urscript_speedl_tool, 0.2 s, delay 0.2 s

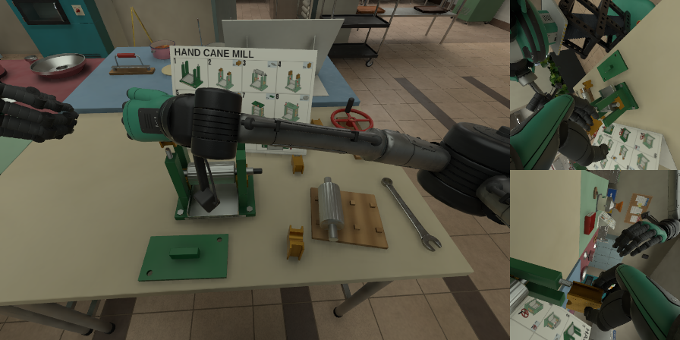R -168 246 348, -12 48 87, -99 -5 -11, 22, tips 16 29 124, 22 67 126, 4 65 125, -12 61 121, -28 62 109. L -324 206 314, 39 58 71, -63 -40 67, 46, tips 14 -17 125, 21 -77 126, 3 -77 125, -12 -78 122, -28 -80 109. Base. Head -3 40. Camera 1295, 0 74 68, 100 -1 0

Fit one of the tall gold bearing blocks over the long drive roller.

speedl(in_tool([0.003, -0.001, -0.001, -0.02, -0.03, 0.01]), a=5) # right
rq_move(234) # right
set_thumb([0.000, 0.000, 0.000]) # right
set_index([0.001, 0.005, 0.003]) # right
set_middle([0.000, 0.000, 0.000]) # right
set_ring([0.000, 0.000, 0.000]) # right
set_little([0.000, 0.000, 0.000]) # right
speedl(in_tool([0.000, 0.000, 0.000, 0.00, 0.00, 0.00]), a=5) # left
rq_move(134) # left
set_thumb([0.000, 0.000, 0.000]) # left
set_index([0.000, 0.000, 0.000]) # left
set_middle([0.000, 0.000, 0.000]) # left
set_ring([0.000, 0.000, 0.000]) # left
set_little([0.000, 0.000, 0.000]) # left
set_base([0.000, 0.000, 0.00])
set_head([0.00, 0.00])
